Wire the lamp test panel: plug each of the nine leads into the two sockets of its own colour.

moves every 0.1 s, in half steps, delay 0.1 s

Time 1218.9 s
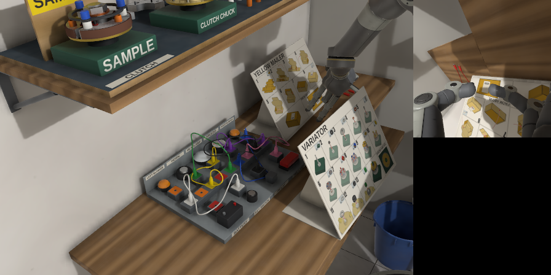C534 R617686584522579557417547468021t500477658i530625657m500521660r470625657e622562477

R543512516509538509500
R541510516511538509500
R541508516511536509500
R541506516513536509500
R540506518515536509500
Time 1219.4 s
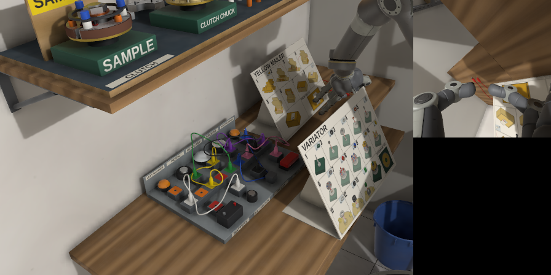C534 R631689589536576554408538508021t500477658i530625657m500521660r470625657e613568482

R538506518515536507500
R538504518515536507500
R536502520515536507500
R538502522518536506500
R536504527518534504500
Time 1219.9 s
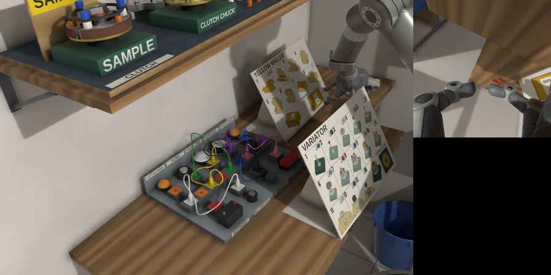C534 R640690594548572550414528542021t500477658i530625657m500521660r470625657e606573485

R533504531518534504500
R531500537520534506500
R528498543519534508500
R526498549519534508500
R523498552521532510500
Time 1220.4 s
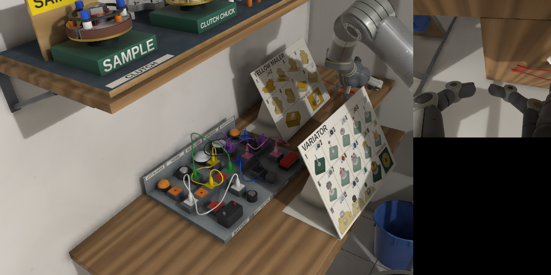C534 R650690606561566544434511575021t500477658i530625657m500521660r470625657e598586497

R521498554521530512500
R523496556521530512500
R522496560521530514500
R522494562521530516500
R528486565523530516500
